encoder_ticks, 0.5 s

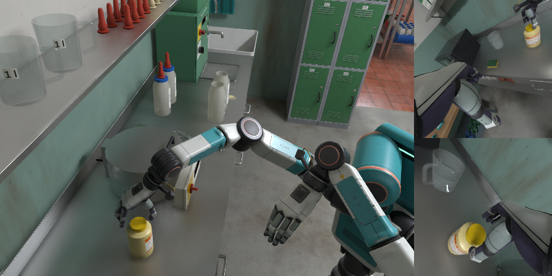R joints -41 139 45 60 -75 58 -150, 719 -401 153, 0 0 -100, 95 -30 0, 75, tips 15 3 122, 21 94 122, 4 92 123, -12 94 120, -28 92 103. L joints 128 12 -64 97 83 -115 82, 448 -58 292, 0 0 -100, -100 0 0, 93, tips 15 10 122, 21 -103 119, 4 -105 123, -13 -106 119, -28 -102 98. Torso joints 250. Camera 975 303 993, -48 -66 -58, -82 57 3
1583,3635,2560,2731,1199,2708,346,75,15,3,122,21,94,122,4,92,123,-12,94,120,-28,92,103,3501,2179,1325,3153,2998,736,2983,93,15,10,122,21,-103,119,4,-105,123,-13,-106,119,-28,-102,98,250

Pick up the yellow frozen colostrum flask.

1576,3625,2547,2758,1187,2682,367,61,15,8,122,21,85,123,4,82,123,-12,86,120,-28,89,105,3501,2179,1325,3153,2998,736,2983,93,15,10,122,21,-103,119,4,-105,123,-13,-106,119,-28,-102,98,250
